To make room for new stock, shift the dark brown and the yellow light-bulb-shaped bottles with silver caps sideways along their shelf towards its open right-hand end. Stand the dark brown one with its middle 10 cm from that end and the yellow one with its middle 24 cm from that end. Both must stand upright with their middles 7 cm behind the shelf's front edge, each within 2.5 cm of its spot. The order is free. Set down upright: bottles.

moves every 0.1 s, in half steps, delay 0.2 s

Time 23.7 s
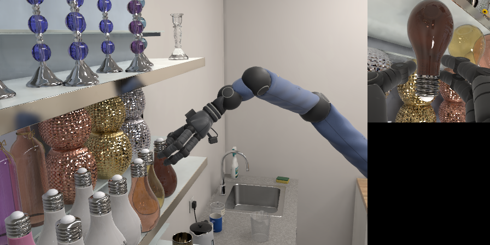C514 R483591523423560480525500403039t500467676i515529678m485528678e626575610

Rt500505499i500496499m500497499
Rt500511497i500493498m500495498
Rt500513496i500491497m500492497
R504494495
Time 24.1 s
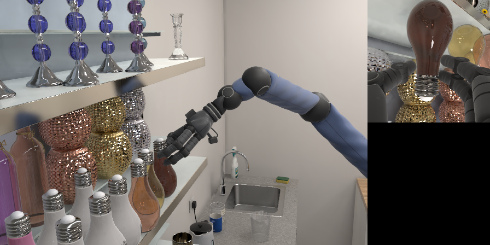C514 R483591523423560480525500403038t500468677i515529678m485528678e626575610

R504484495i500490498m500491498
R506474505
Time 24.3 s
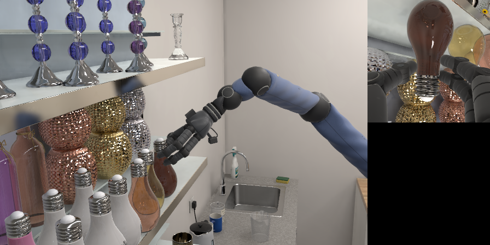C514 R483591523423560480525500403036t500469676i515528678m485527678e626575610

R509468520
R518470545500502500500
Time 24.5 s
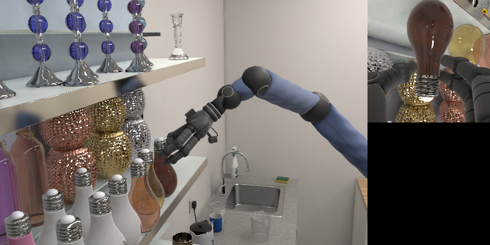C514 R483589523423560480525500403036t500469676i515528678m485527678e627574610

R523480570500506500500
R527490588500510500500e523496557
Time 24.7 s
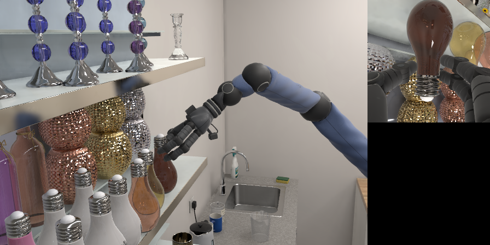C514 R484586527423560480525500403036t500469676i515528678m485527678e628573613

R529496595500512500500e527496563
R529498595500514500500e528498561
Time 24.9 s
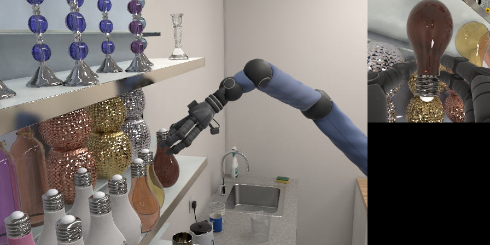C514 R486585535422560482522500402036t500469676i515528678m485527678e631573619

R528498592501516498500e527498555
R528496589501516498500e525500551
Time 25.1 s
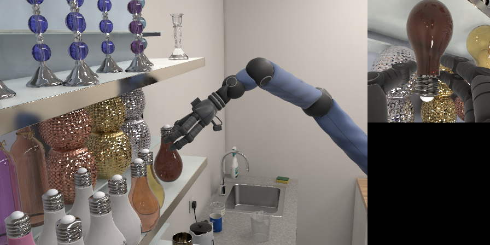C514 R489585546421560486517500402036t500469676i515528678m485527678e635572627

R528496589501516498500e525502551
R527498594501516498500e527504553
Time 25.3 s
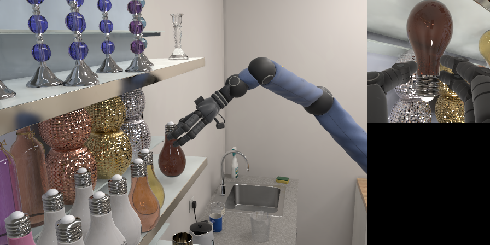C514 R492585557421560490512500401036t500469676i515528678m485527678e638571633

R529496595500514500500e528504551
R527498591500512500500e527508553
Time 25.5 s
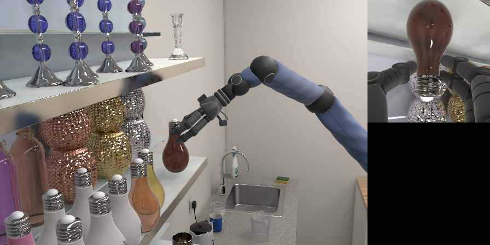C514 R494585567420560495506500400036t500469676i515528678m485527678e642571638

R523504586501510498500e522510549
R513508573501508498500e516512544
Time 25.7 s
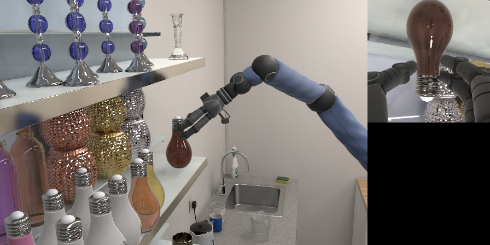C514 R497585578420560499501500400036t500469676i515528678m485527678e646572645

R506514556
R501514537
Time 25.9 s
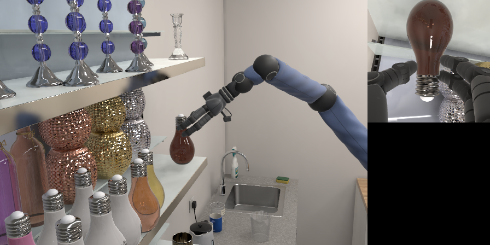C514 R499586588420560502498500400036t500469676i515528678m485527678e648573649

R499512520
R499506507
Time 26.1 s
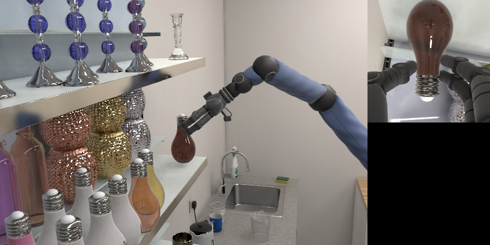C514 R499588594420560503497500400036t500469676i515528678m485527678e649574653

R503500500
hold
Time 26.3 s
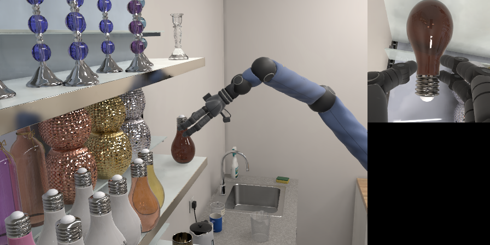C514 R499589596420561503497500400036t500469676i515528678m485527678e649575654

hold
hold
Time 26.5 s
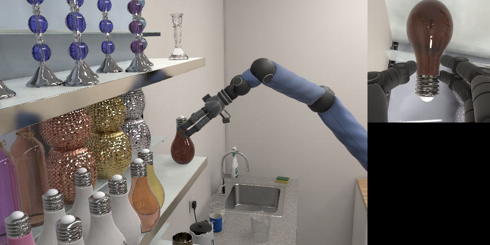C514 R499590596420561503497500400036t500469676i515528678m485527678e649575654

hold
R501498496500500503500
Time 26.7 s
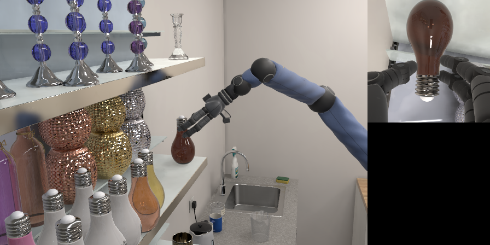C514 R499589596420560503497500400036t500469676i515528678m485527678e649575654

R502500494501500508500
R504504495501500511500
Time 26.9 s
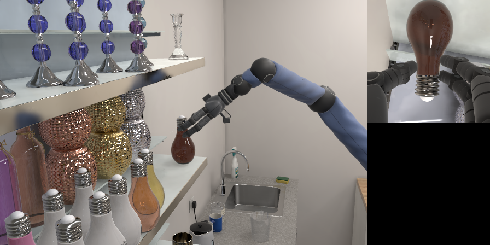C514 R499590596420560503497500400036t500469676i515528678m485527678e649575655

R505506497501500508500
R505506497
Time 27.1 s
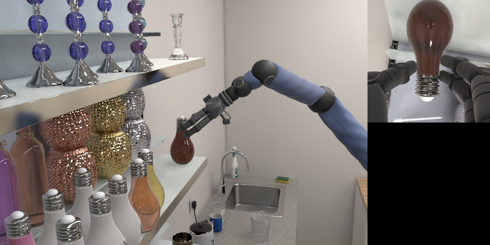C514 R499590596418557503497500400036t500469676i515528678m485527678e650576657

R502496494
hold
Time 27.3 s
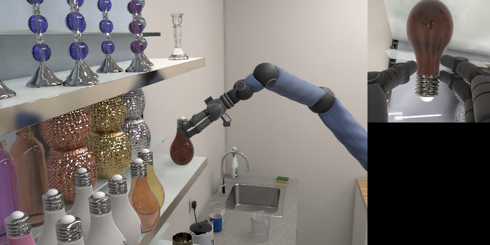C514 R499591596417555503496500400036t500469676i515528678m485527678e650577658

hold
hold
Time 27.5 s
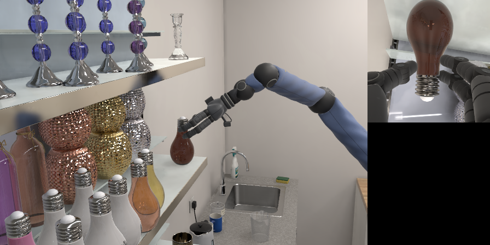C514 R499591596417556503497500400036t500469676i515528678m485527678e650577658

hold
hold
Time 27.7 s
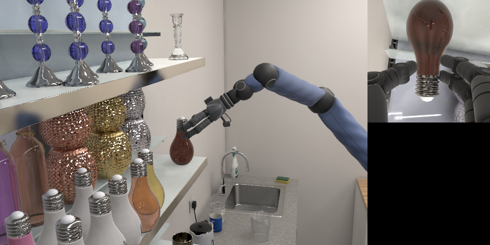C514 R498591596417556503497500400036t500469676i515528678m485527678e650577658

Rt500509498i500492498m500493498
R504498495t500503499i500497499m500497499
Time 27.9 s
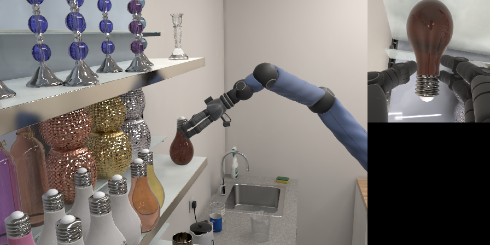C514 R499591596417556503497500400036t500469676i515528678m485527678e650577658

Rt500499500i500501500m500501500
Rt500498500i500502500m500502500
Rt500497500i500503500m500503500
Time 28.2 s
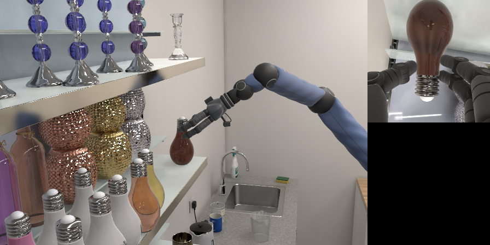C514 R499591596417555503497500400037t500468676i515528678m485527678e650577658

Rt500496500i500504500m500504500
Rt500489500i500512500m500513500
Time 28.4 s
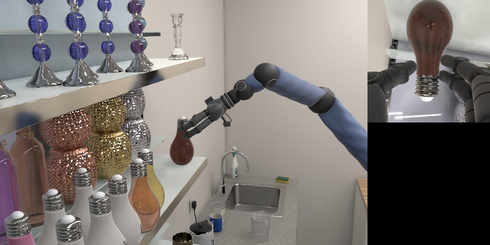C514 R499591596417555503497500400040t500467676i515530678m485529678e650577658

Rt500491500i500511500m500512500
hold
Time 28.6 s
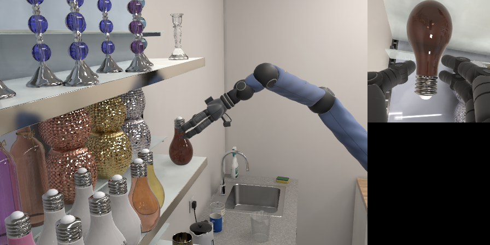C514 R499591596417555503497500400045t500464676i515532678m485531678e650577658

hold
hold
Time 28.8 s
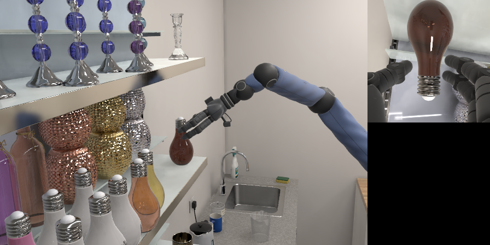C514 R499591596417555503497500400060t500457676i515540679m485540678e650577658

hold
hold
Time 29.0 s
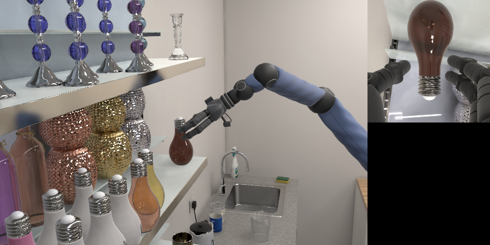C514 R499591596417555503497500400063t500456676i515542678m485542678e650577658

hold
hold
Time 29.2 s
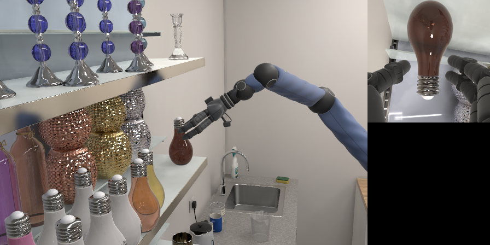C514 R499591596417555503497500400063t500456676i515542678m485542678e650577658

R503496497
hold
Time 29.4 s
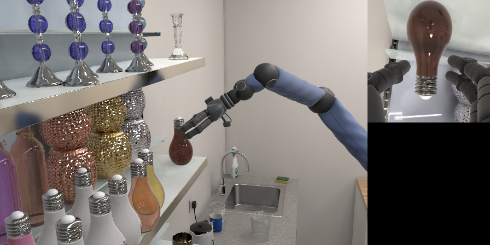C514 R499591596417555503497500400063t500456676i515542678m485542678e650577658

hold
hold
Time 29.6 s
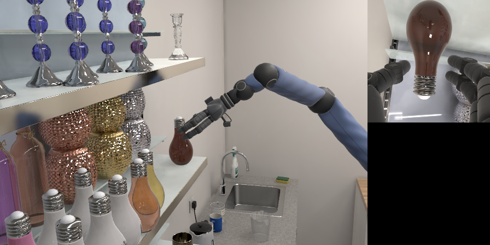C514 R499591596417555503497500400063t500456676i515542678m485542678e650577658

hold
R515496494
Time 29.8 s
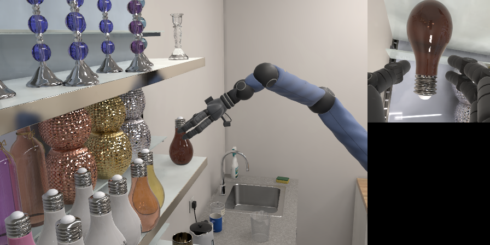C514 R499590596417555503497500400063t500456676i515542678m485542678e650577658

R531494494
R555488493
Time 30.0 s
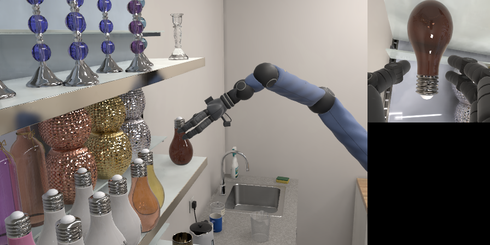C514 R499591596417556503496500400063t500456676i515542678m485542678e650577659

R574486491
R581486483e541492525
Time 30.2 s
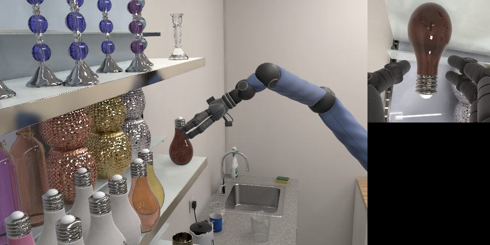C514 R503590596417555503496500400063t500456676i515542678m485542678e653576661

R575488468500498500500e534490515
R555490444501494498500e516490500
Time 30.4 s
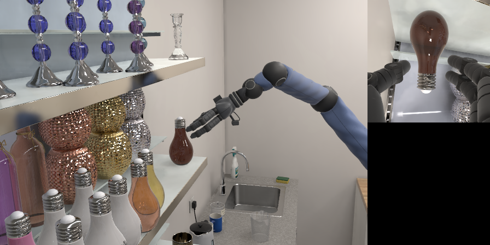C514 R511589596416555503496500400063t500456676i515542678m485542678e658575664

R530496424500492497500e495490483
R503498404500490497500e475490467
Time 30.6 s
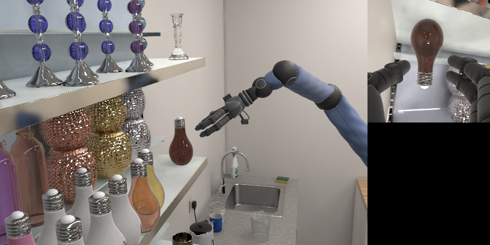C514 R519587592416554502497500400063t500456676i515542678m485542678e661574664

R484500392500486497500e463494457
R474502389501484498500e458498453
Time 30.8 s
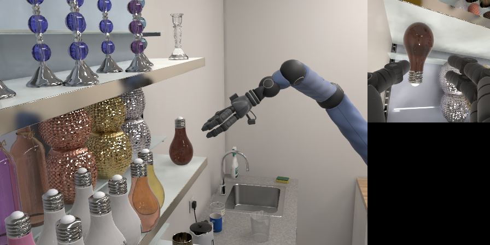C514 R521587584417555499501500400063t500456676i515542678m485542678e659572660

R474502392500484500500e455500454
R474500392500482500500e452502454
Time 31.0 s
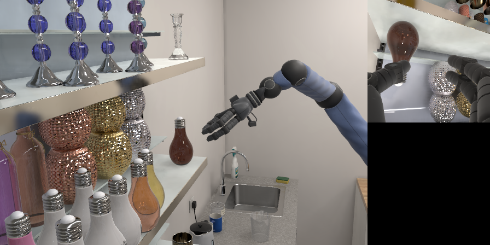C514 R519588572417556495506500400063t500456676i515542678m485542678e654571654

R474500395500482500500e452506454
R473502393500482500500e452508448
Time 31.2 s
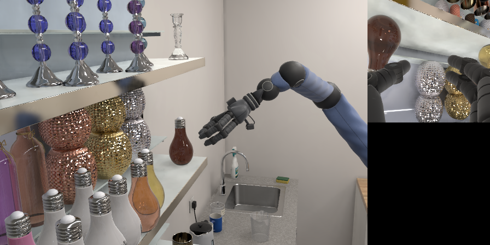C514 R515588560418556491512500401063t500456676i515542678m485542678e650571648

R471502392500482500500e451508445
R471502387498484499500e452506441
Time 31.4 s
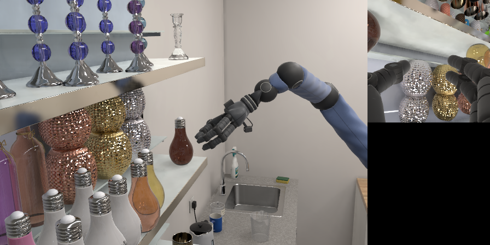C514 R512589550419557485518501402063t500456676i515542678m485542678e645571642

R471502389500484500500e455508438
R473502393500486500500e457508435
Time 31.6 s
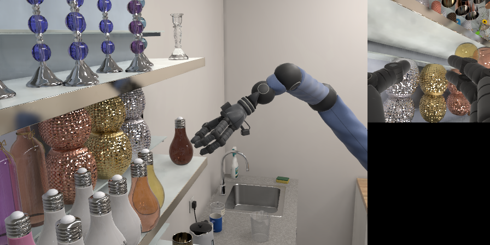C514 R509589538421558480524500403063t500456676i515542678m485542678e640571635

R475500400500490500500
R481498415499494502500
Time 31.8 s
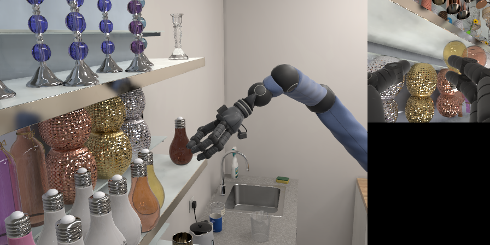C514 R506590526422558476530500404063t500456676i515542678m485542678e636571627

R486500432499496502500
R491500454
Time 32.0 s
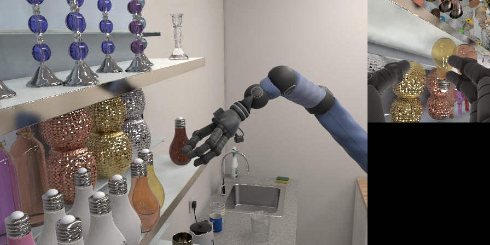C514 R503590516423558474532500405063t500456676i515542678m485542678e633571620

R494500472
R498498486
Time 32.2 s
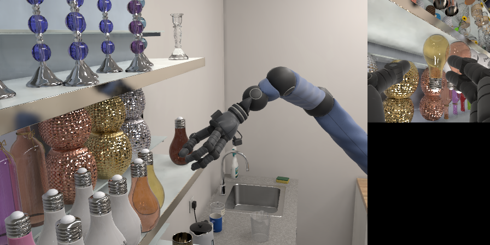C514 R502590510423558473533500406063t500456676i515542678m485542678e631572615

hold
hold
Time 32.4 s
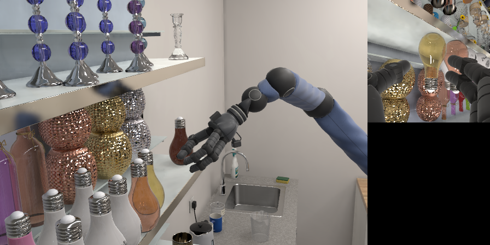C514 R501590508423558473533500406063t500456676i515542678m485542678e630572614

hold
R496498492t500504501i500496500m500496500
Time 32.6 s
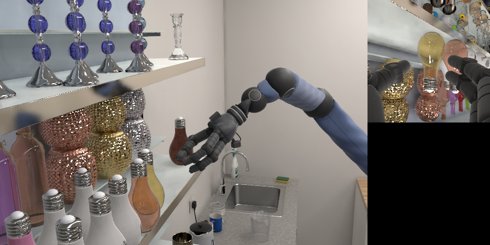C514 R501590508423558472534500406063t500456676i515542678m485542678e630572614

R486498486t500503500i500497499m500497499
R468498476i500497500m500497500
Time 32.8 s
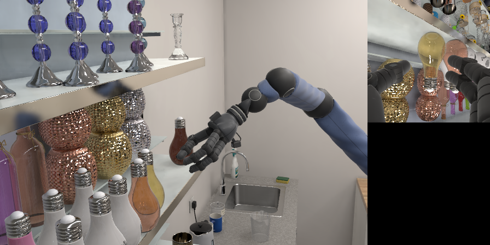C514 R501590508423558472534500406063t500456676i515542678m485542678e630572614

R453498470502498501500t500503499i500497499m500497499
R439500464t500507499i500494499m500495499e472514436
